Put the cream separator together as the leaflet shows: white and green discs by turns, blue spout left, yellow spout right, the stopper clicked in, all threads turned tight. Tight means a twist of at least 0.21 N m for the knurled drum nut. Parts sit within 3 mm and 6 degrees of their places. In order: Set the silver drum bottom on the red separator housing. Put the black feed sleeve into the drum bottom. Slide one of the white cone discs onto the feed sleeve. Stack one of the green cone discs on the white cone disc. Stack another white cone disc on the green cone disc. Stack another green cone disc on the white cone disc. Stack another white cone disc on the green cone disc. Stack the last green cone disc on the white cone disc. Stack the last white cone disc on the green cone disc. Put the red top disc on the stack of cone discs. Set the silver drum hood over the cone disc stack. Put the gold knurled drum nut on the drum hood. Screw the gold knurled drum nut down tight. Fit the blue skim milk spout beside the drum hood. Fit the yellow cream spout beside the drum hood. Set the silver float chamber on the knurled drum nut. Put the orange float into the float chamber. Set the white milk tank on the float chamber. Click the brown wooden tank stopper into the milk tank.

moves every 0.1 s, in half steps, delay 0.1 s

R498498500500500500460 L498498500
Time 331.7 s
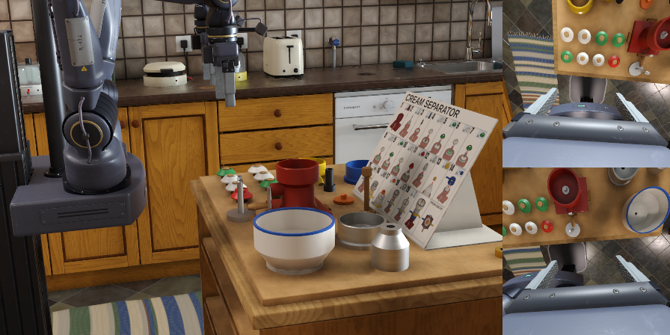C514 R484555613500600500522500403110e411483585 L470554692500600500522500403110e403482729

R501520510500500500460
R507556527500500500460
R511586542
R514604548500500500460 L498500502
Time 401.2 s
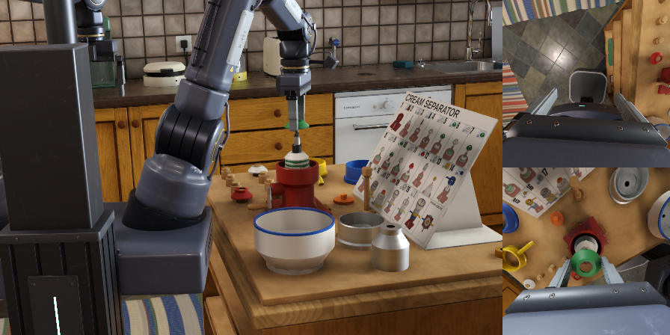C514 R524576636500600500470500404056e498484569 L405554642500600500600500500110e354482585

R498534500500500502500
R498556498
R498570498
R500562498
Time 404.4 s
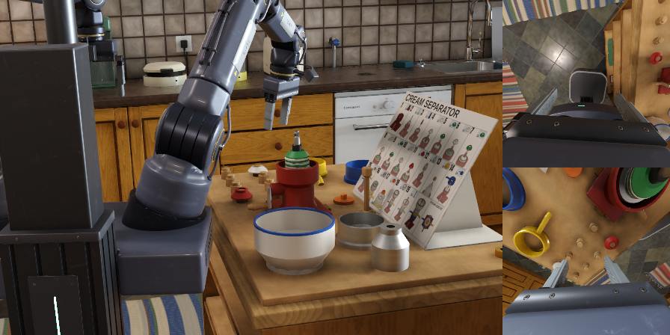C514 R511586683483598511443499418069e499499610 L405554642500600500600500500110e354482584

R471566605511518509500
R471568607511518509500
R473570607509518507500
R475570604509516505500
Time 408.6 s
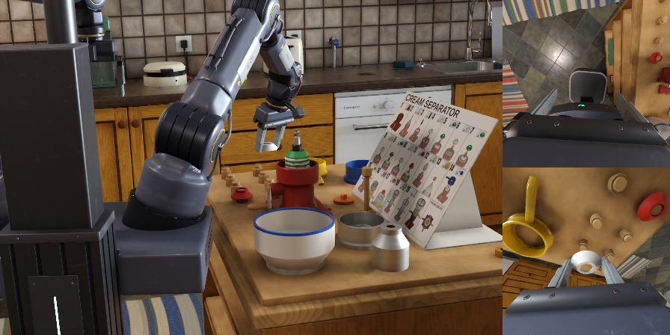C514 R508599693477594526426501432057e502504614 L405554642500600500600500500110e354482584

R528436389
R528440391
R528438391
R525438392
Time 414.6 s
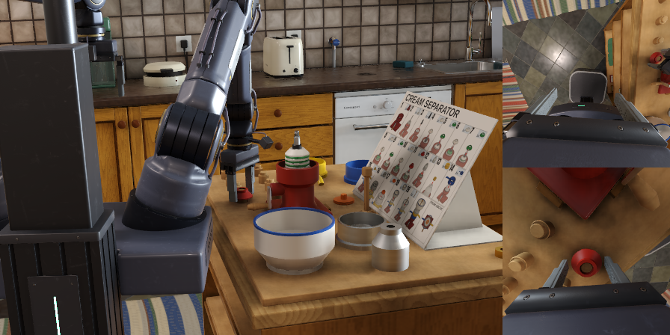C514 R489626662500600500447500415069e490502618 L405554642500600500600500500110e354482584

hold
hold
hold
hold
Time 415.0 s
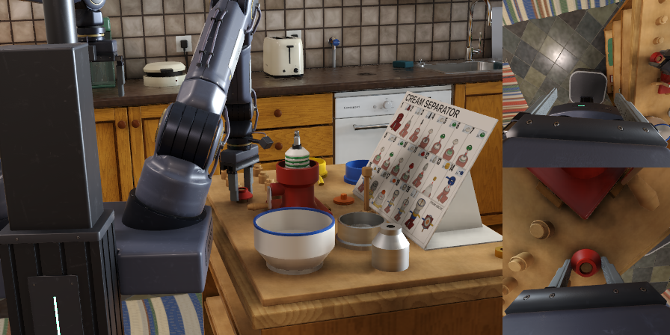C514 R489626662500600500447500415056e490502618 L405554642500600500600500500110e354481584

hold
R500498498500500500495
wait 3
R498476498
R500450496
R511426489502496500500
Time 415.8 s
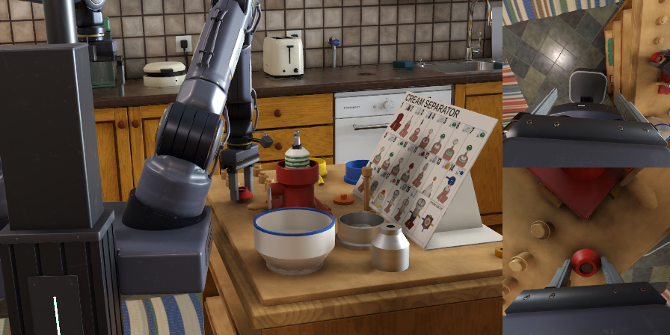C514 R489624662500600500447500415056e490501617 L405554642500600500600500500110e354481584

R525410479500492500500
R534398472500490500500
R538396468500488500500
R547398463498486500500
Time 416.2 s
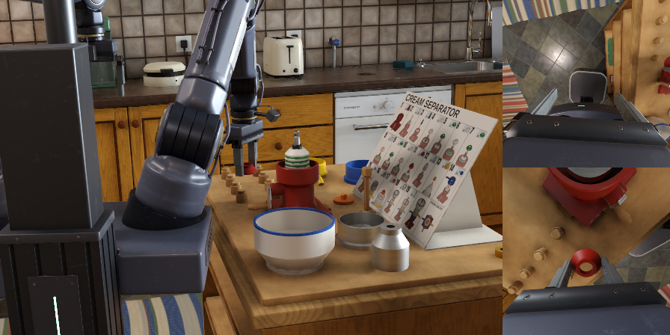C514 R493606659500600501451501413056e493492602 L405554642500600500600500500110e354481584

R554404458498484500500
R560412451498484500500
R567422446500486500500
R574430443500488500500
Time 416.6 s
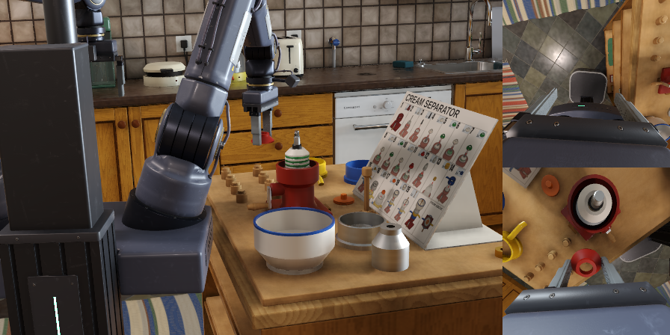C514 R505585650500600500461500408056e496485583 L405554642500600500600500500110e354481584

R576442441500488500500
R563476449498492500500
R545504461498494500500
R525510479
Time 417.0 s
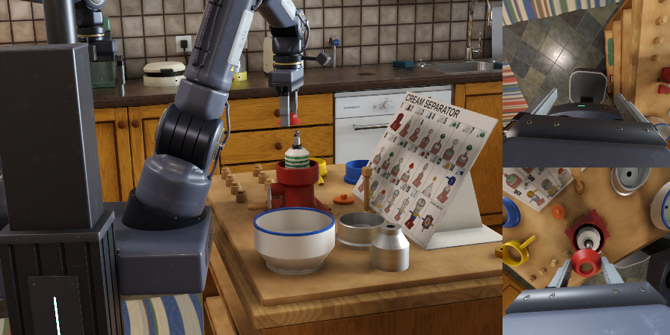C514 R521574639499600501469500405056e498483571 L405554642500600500600500500110e354481584

R507504493500500498500
hold
hold
R496514498
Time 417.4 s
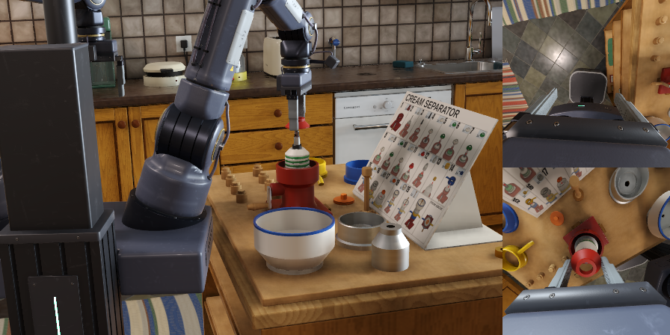C514 R524575636500600500470500404056e498483570 L405554642500600500600500500110e354481585

R496534498
R496552498
R498560498
R498552498
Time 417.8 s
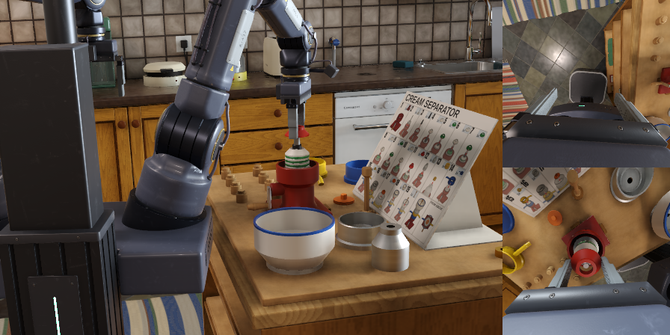C514 R524584636500600500470500405056e499484575 L405554642500600500600500500110e354481585

R498534498
R498514498
hold
R498500498
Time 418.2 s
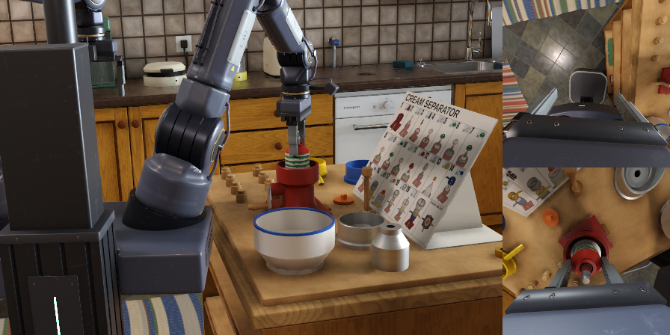C514 R524590636500600500470500405056e499485578 L405554642500600500600500500110e354481584

hold
R498500498500500500510
hold
hold
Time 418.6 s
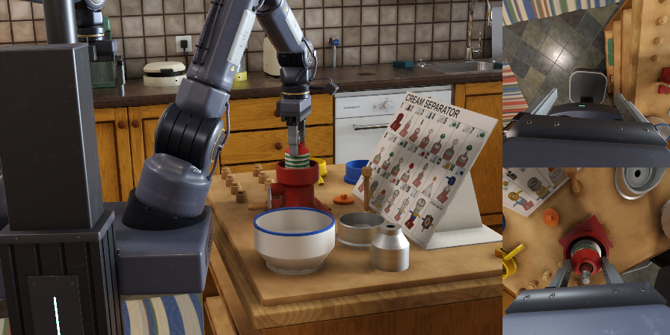C514 R524590636500600500470500405057e499485578 L405554642500600500600500500110e354481584

hold
hold
R498482498
R498460498500500500525
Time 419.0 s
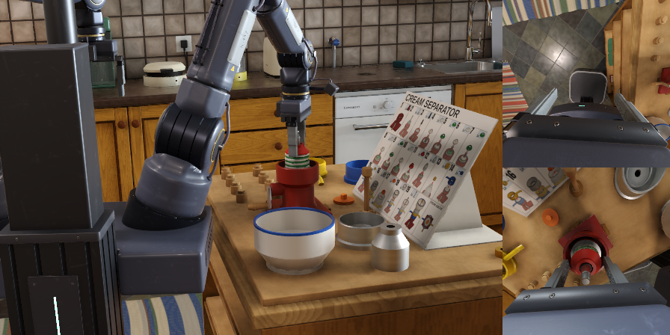C514 R524590636500600500470500405066e499485577 L405554642500600500600500500110e354481584

R509456479
R523468446
R537486416
R545502399
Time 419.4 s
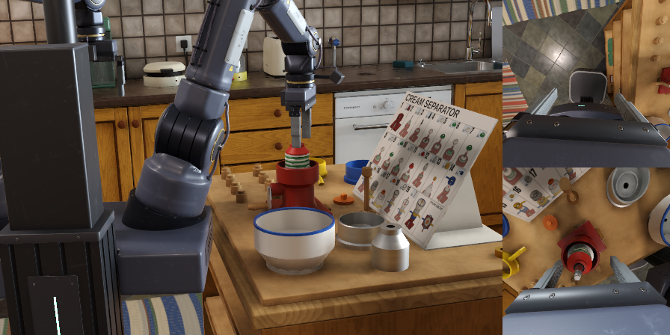C514 R529583626500600500470500404091e498483567 L405554642500600500600500500110e354481584

R548514391
R548518389
R547518393
R548518391
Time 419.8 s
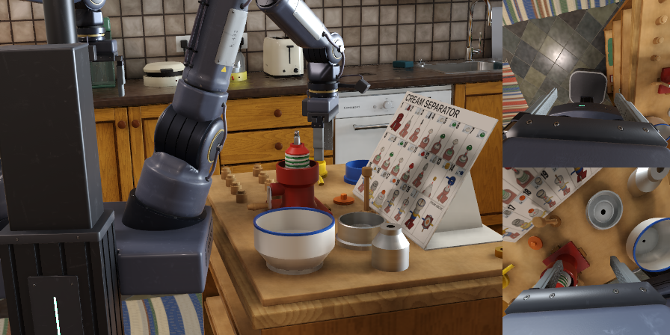C514 R540587603500600500470500405091e495482558 L405554642500600500600500500110e354481585

R548518391
R548518391500500500500
R549520393
R547522395
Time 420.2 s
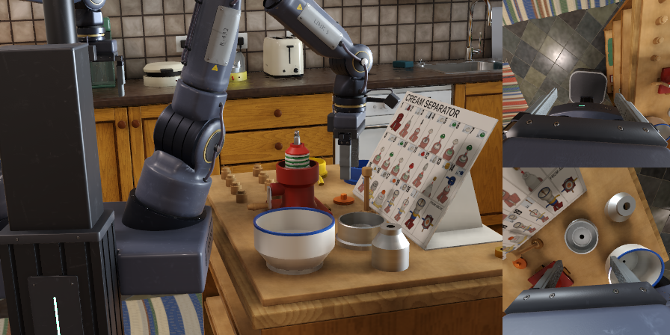C514 R551591580499600501470501405091e495482560 L405554642500600500600500500110e354481585

R549526393
R547534395
R542542408
R528546433
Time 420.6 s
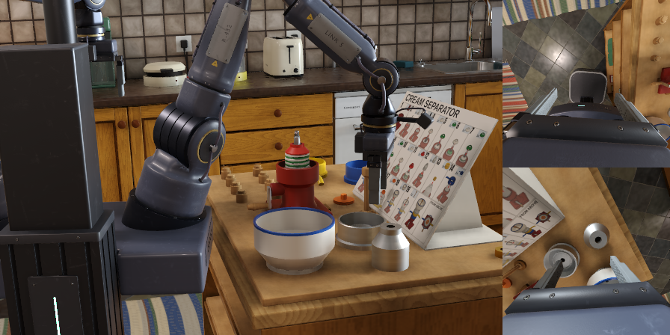C514 R562599558500600500470500405091e506488574 L405554642500600500600500500110e354481585

R515536464
R504516486
hold
hold
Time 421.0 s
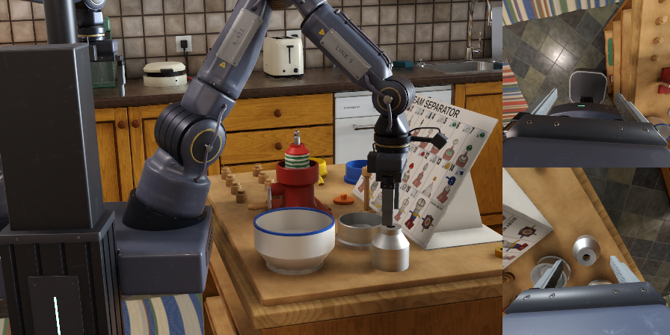C514 R564604554500600500470500405091e512491577 L405554642500600500600500500110e354481585

hold
hold
R500526498
R500556496
R500570496
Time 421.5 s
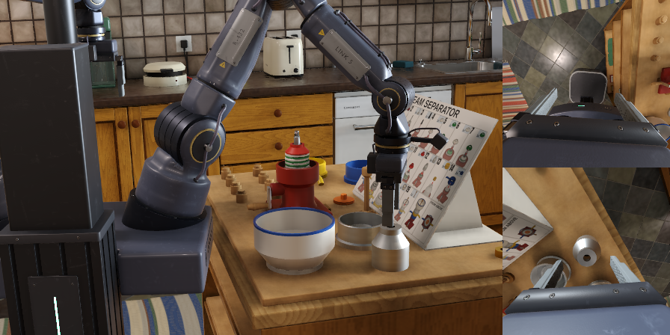C514 R564608554500600500470500404091e516495579 L405554642500600500600500500110e354482585

R498566498
R496554500
R496538500
R498518500
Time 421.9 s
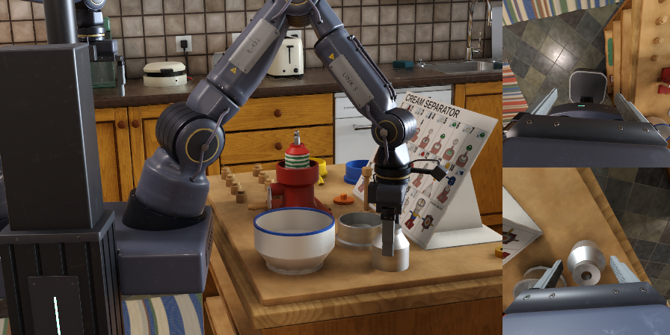C514 R564621553500600500470500404091e524502581 L405554642500600500600500500110e354481585

hold
hold
R498498498500500500476
hold
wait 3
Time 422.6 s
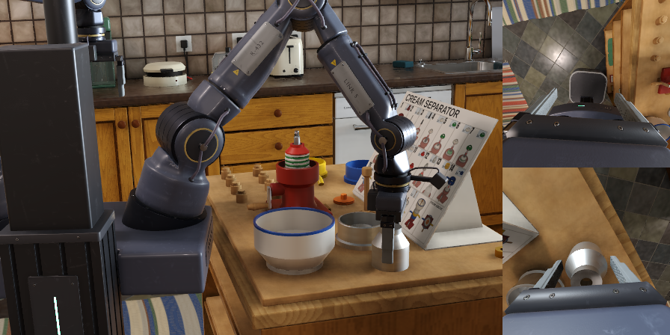C514 R564623553500600500470500405091e525502581 L405554642500600500600500500110e354481585

hold
hold
hold
hold
hold
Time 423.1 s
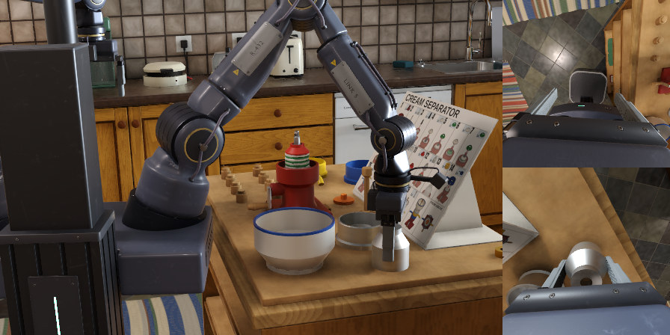C514 R564623553500600500470500405071e525502581 L405554642500600500600500500110e354481585

R498498500500500500493
R498498500500500500504
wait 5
R495462507
R489426521
R476410545
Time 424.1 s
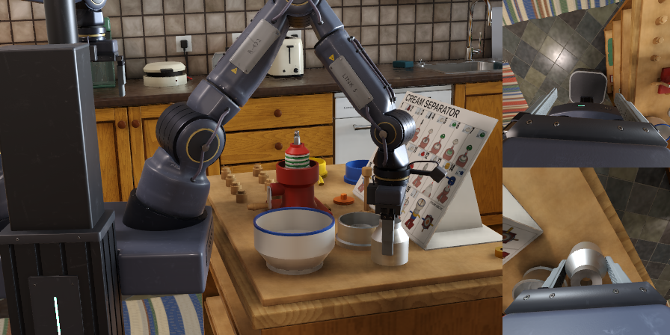C514 R564615556500600500470500404071e519497581 L405554642500600500600500500110e354481585

R465412568
R457420583
R453430591
R454436595
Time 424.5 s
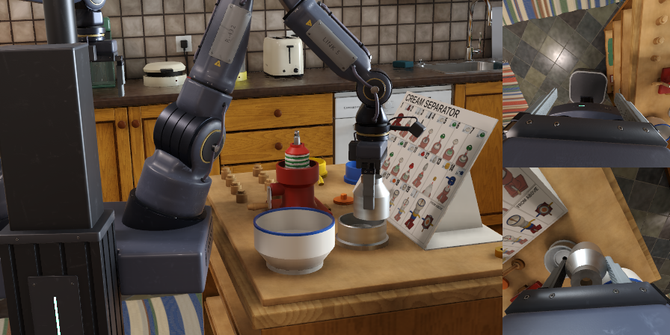C514 R556600570500600500470500404071e503486574 L405554642500600500600500500110e354481585

R452438597
R452438597500500500500
R454438597
R453436601
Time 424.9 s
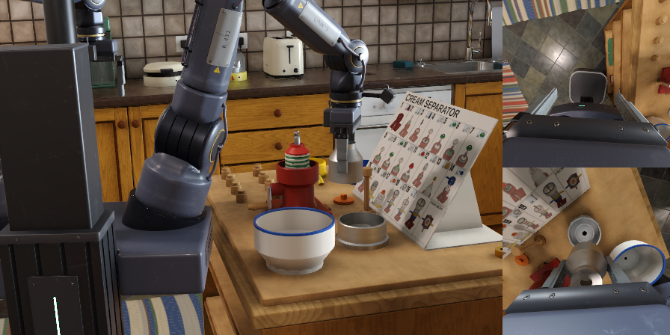C514 R546586591500600500471500404071e494483554 L405554642500600500600500500110e354482585

R451438601
R452440599
R452442599
R449446603
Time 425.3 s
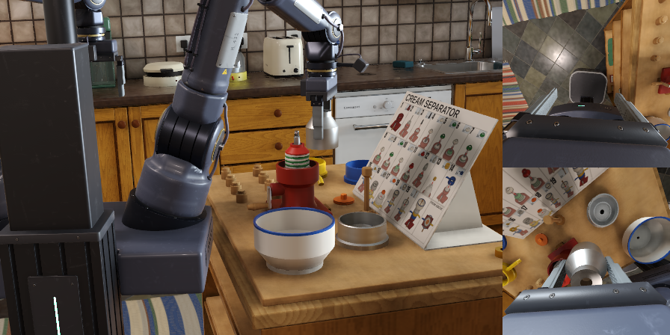C514 R535573613500600500471500404071e495483553 L405554642500600500600500500110e354481585

R452458599
R457480585
R468504563
R484508532
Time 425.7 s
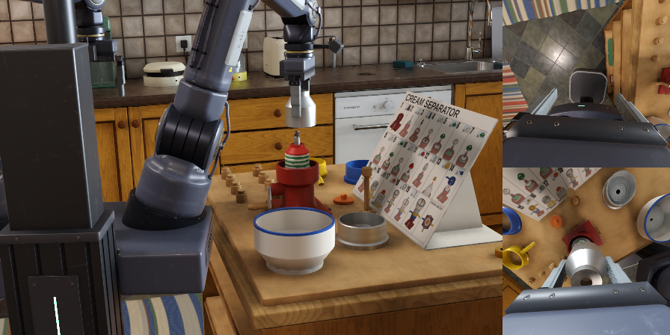C514 R525567634500600500470500404071e497483566 L405554642500600500600500500110e354481585

R493502509
hold
hold
R500512498
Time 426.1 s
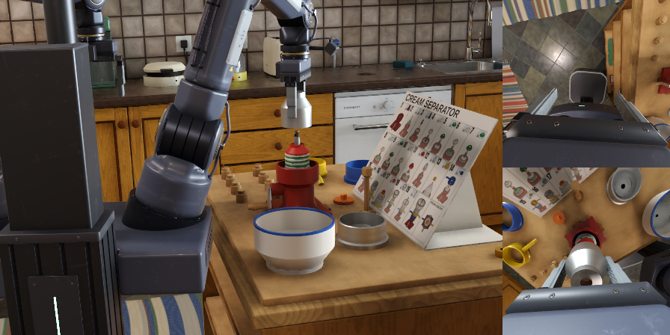C514 R524568636499600500471500404071e497483567 L405554642500600500600500500110e354481584

R500528498
R498546498500500498500
R500556498
R500560498
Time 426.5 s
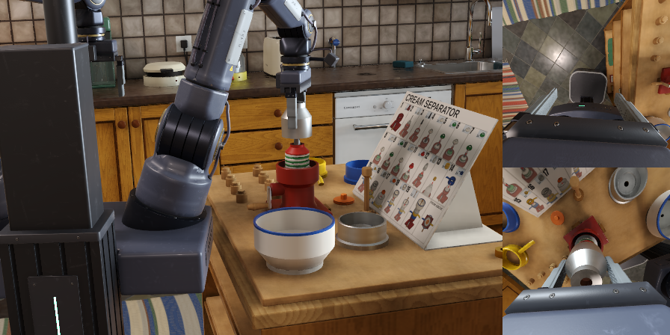C514 R524576636500600500471500404071e497483569 L405554642500600500600500500110e354481584

R498560498
R498560498
R498556498
R498542498
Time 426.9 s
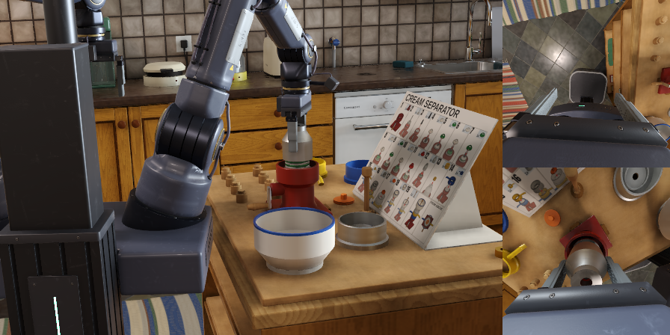C514 R524591636500600500470500404071e498485579 L405554642500600500600500500110e354481584

R498524498
R498510498
hold
R498500498
hold
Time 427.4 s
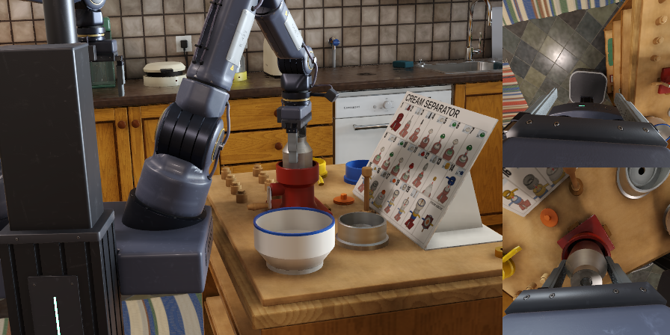C514 R524594636500600500471500404071e499485581 L405554642500600500600500500110e354481584

R498500498500500500514
hold
hold
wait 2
R498498498
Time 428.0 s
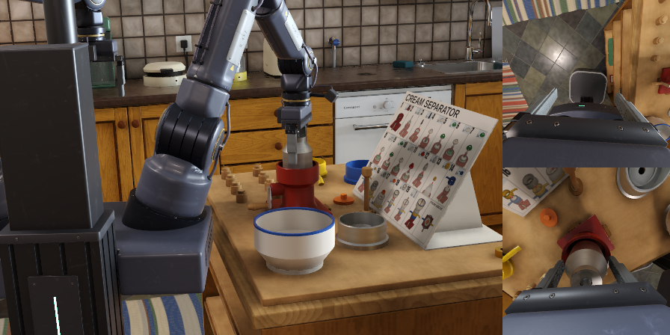C514 R524595636500600500471500404085e499486581 L405554642500600500600500500110e354481584

R498494498
R498472498
R498448498
R498430498500496500500
R507430491500488500477
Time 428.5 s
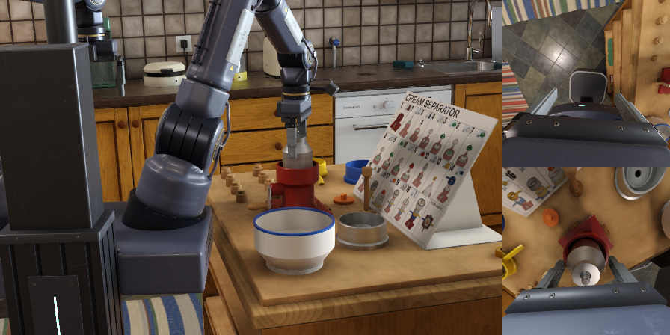C514 R524587636500600500471500404085e498484575 L405554642500600500600500500110e354481584

R545466445500474500500
R583506397500460500500
R595528383500450500500
R583528397500446500500
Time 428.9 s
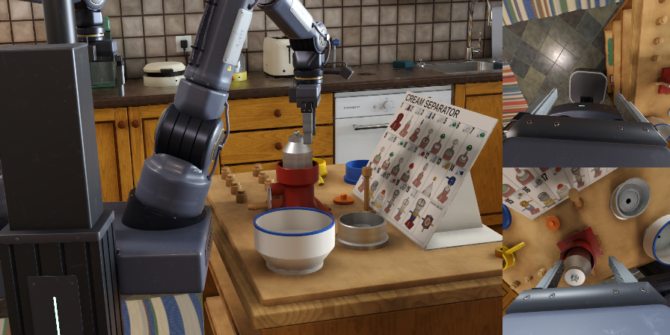C514 R534582625500600500489500401080e498483568 L405554642500600500600500500110e354481585

R576530403500440500500
R577532401500436498500
R576532403498434498500
R577534401498430498500
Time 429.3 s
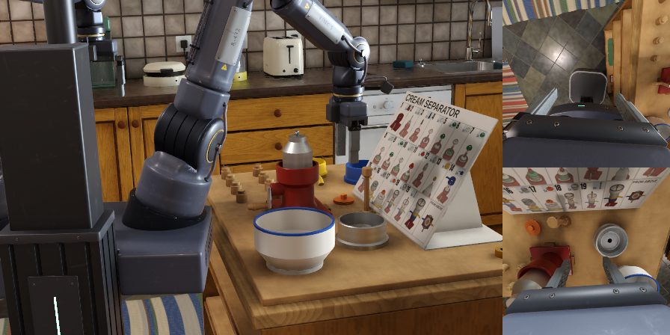C514 R552589604499600501532501405062e499484569 L405554642500600500600500500110e354481585

R577536401500428500500
R577536401500430500500
R577536401500430498500
R576536403500434498500
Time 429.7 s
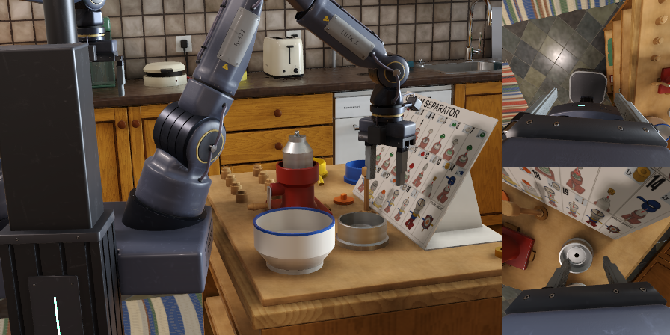C514 R570597583499600500574501433062e509490577 L405554642500600500600500500110e354481585

R580536409500438498500
R585536418500442498500
R595536433500448498500
R607538451500454498500
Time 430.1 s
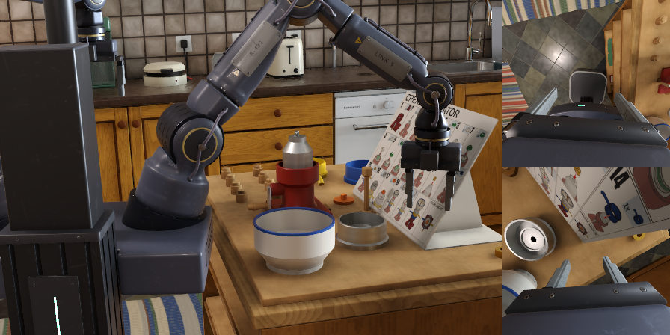C514 R591606562499600500597501478062e530506576 L405554642500600500600500500110e354481585

R611536479500470498500
R610534504498486498500
R595536516
R569536515
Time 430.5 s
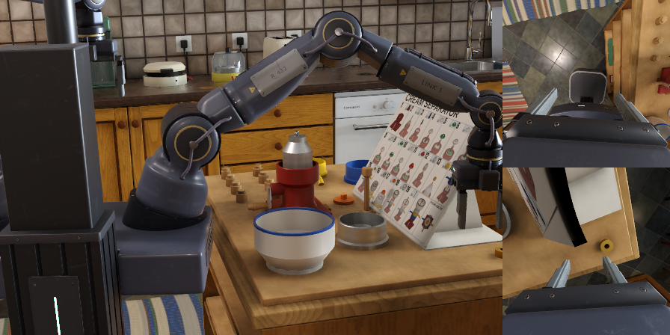C514 R612613558500600500600500496062e542523573 L405554642500600500600500500110e354481584

R539524511
R513508506
hold
hold
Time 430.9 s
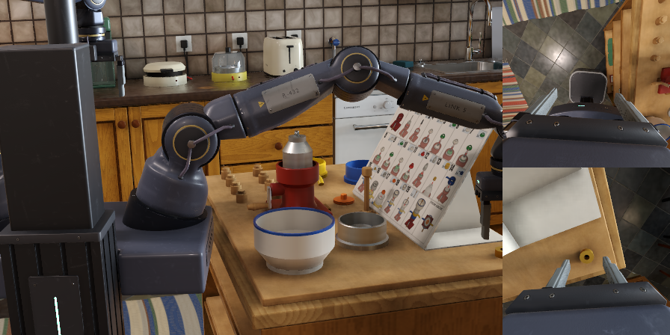C514 R622619560500600500600500496062e548536572 L405554642500600500600500500110e354481584

hold
hold
R500524500502500500488
R502546500
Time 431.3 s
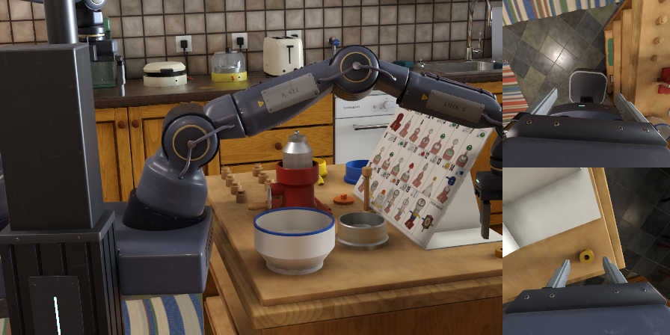C514 R622621561500600500600500497062e548537572 L405554642500600500600500500110e354481584

R500546500
R500528500
R498514500
hold
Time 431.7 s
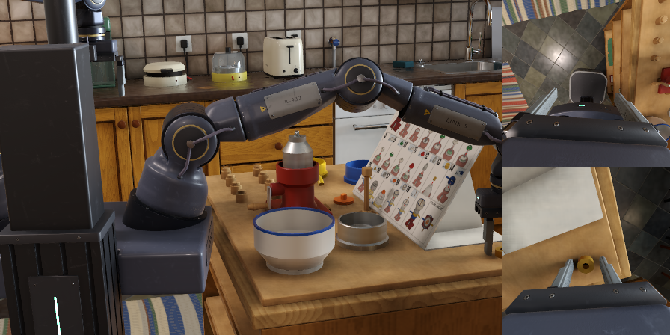C514 R623628561500600501600500496050e550542571 L405554642500600500600500500110e354481584

hold
R496498498500500500474
hold
hold
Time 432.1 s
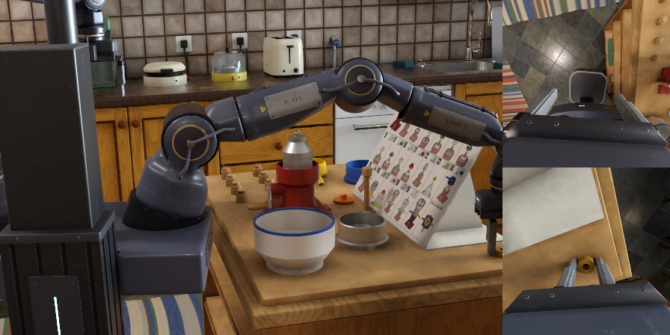C514 R622628561500600501600500496031e550542571 L405554642500600500600500500110e354481584

hold
R498498500
R498498500500500500491
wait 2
R472472495500492500500
R443444489500482500500
R413428485500472500500
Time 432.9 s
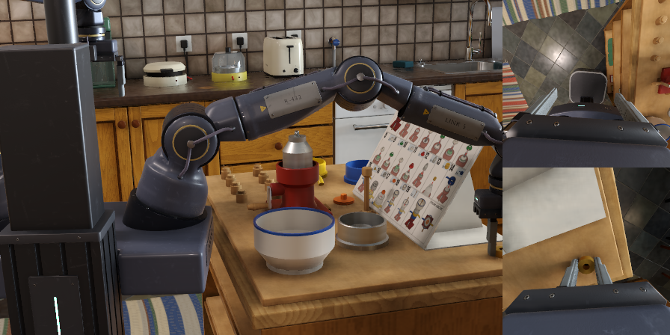C514 R619625560500600501600500501030e546531573 L405554642500600500600500500110e354481584

R395434485500464500500
R389434502500456500500
R388434523500452502500
R396440546500448502500
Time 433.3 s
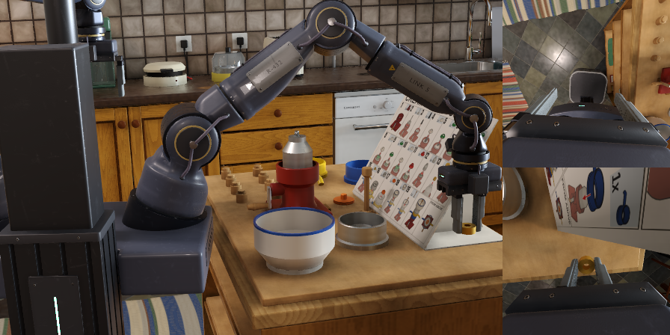C514 R600612558501600501597499525030e535511573 L405554642500600500600500500110e354481584

R403444565500446502500
R412448580500444502500
R418450591500440502500
R422452595500440502500
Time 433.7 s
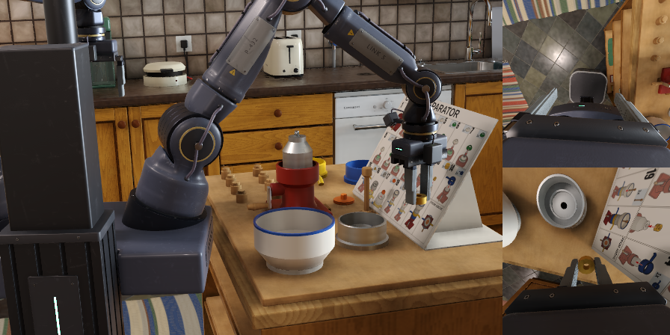C514 R579600571500600500580499560030e516493572 L405554642500600500600500500110e354481585

R424452593500442500500
R424452595500442500500
R424454593502444502500
R424454595502444502500
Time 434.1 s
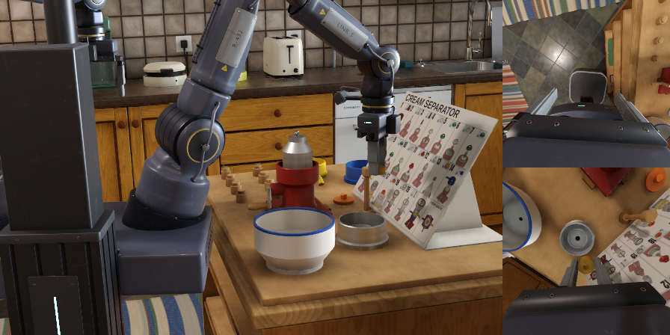C514 R559589594500600500541500591030e501484566 L405554642500600500600500500110e354481585

R424454595500446500500
R424454595500450500500
R422454595502452500500
R422458593502458500500
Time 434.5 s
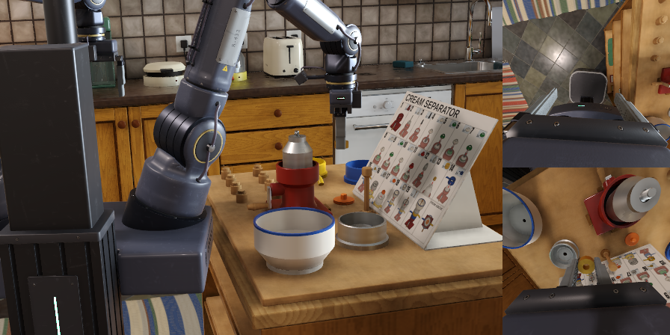C514 R542579615500600500501500600030e497483564 L405554642500600500600500500110e354481585

R422464591500464502500
R430478578500476502500
R444494560502488500500
R468500530
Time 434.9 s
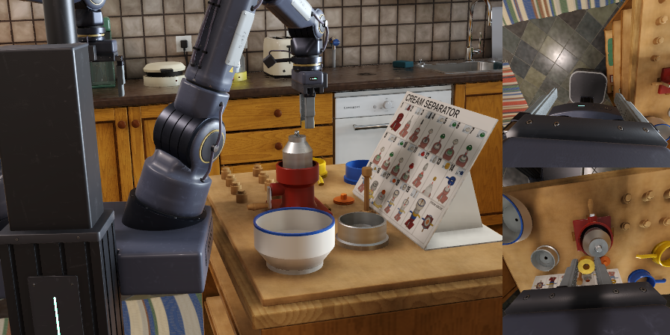C514 R527574633499600500479500598030e499484568 L405554642500600500600500500110e354481585

R489500507
hold
R500498498500500500500
hold
